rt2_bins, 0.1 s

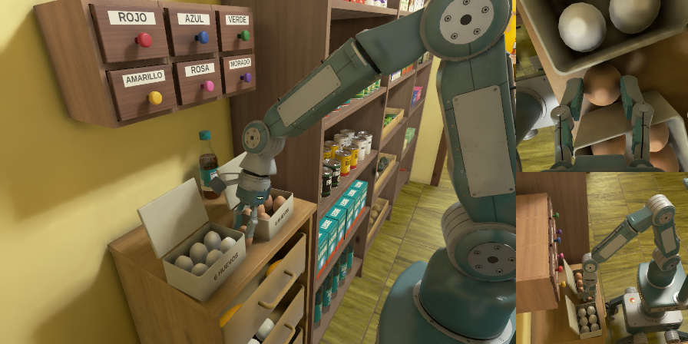R 427 185 48, 7 34 -94, 98 -18 0, 31. Camera 61 567 429, 58 -70 -42, -78 -62 -4

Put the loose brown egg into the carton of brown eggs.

0 128 128 134 128 128 127 152
